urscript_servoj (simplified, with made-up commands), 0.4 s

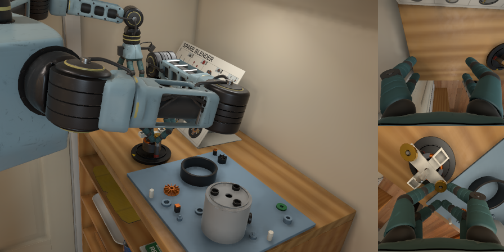R joints 80 27 -87 100 -99 90 -48, 442 -53 95, 0 0 -100, 52 -86 0, 20, tips 18 -18 131, 19 18 131, -19 8 128, -19 -7 128. L joints 105 34 -112 68 -73 82 -77, 584 234 160, 0 0 -100, -31 -95 1, 91, tips 18 53 131, 19 -54 131, -19 -53 131, -19 53 131. Torso joints 759. Base. Camera -208 -672 577, 71 55 -44, 65 -75 10
right: servoj([1.3899, 0.4740, -1.5200, 1.7515, -1.7352, 1.5681, -0.8399])
right: rq_move(210)
right: set_thumb([0.018, -0.018, 0.131])
right: set_index([0.019, 0.018, 0.131])
right: set_middle([-0.019, 0.008, 0.128])
right: set_ring([-0.019, -0.007, 0.128])
left: servoj([1.8246, 0.5853, -1.9601, 1.1845, -1.2761, 1.4257, -1.3486])
left: rq_move(48)
left: set_thumb([0.018, 0.053, 0.131])
left: set_index([0.019, -0.054, 0.131])
left: set_middle([-0.019, -0.053, 0.131])
left: set_ring([-0.019, 0.053, 0.131])
set_torso([0.759])
set_base([0.000, 0.000, 0.0000])

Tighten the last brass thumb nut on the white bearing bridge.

right: servoj([1.4317, 0.4783, -1.5586, 1.6940, -1.7031, 1.5374, -2.0082])
right: rq_move(206)
right: set_thumb([0.018, -0.019, 0.131])
right: set_ring([-0.019, -0.009, 0.128])
left: rq_move(47)
left: set_middle([-0.019, -0.053, 0.132])
left: set_ring([-0.019, 0.053, 0.132])
set_base([0.000, 0.000, 0.0002])
